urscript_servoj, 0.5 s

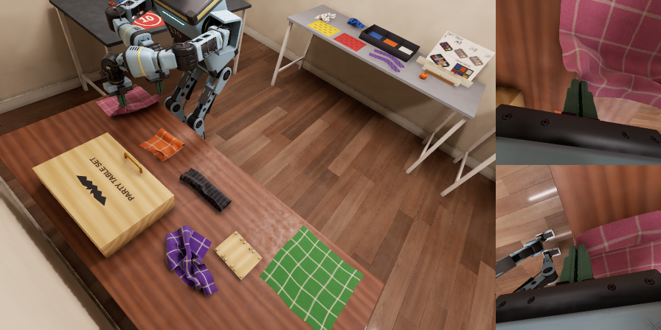R joints 111 -11 -93 81 83 -81 7, 408 170 97, 2 11 -99, 100 -9 1, 2. L joints 122 20 -107 71 94 -81 -44, 608 155 99, 1 12 -99, -100 8 0, 2. Torso joints 403. Base. Camera 1112 1148 1005, -57 -29 -76, -63 75 19
servoj([1.9391, -0.1867, -1.6167, 1.4085, 1.4546, -1.4154, 0.1187]) # right
rq_move(250) # right
servoj([2.1214, 0.3492, -1.8681, 1.2383, 1.6453, -1.4210, -0.7736]) # left
rq_move(250) # left
set_torso([0.403])
set_base([0.000, 0.000, 0.0000])

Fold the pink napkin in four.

servoj([1.9336, -0.2497, -1.6137, 1.3441, 1.4501, -1.4193, 0.1176]) # right
rq_move(253) # right
servoj([2.1261, 0.4128, -1.8673, 1.2988, 1.6320, -1.4193, -0.7757]) # left
rq_move(255) # left
set_base([0.006, -0.021, 0.0019])
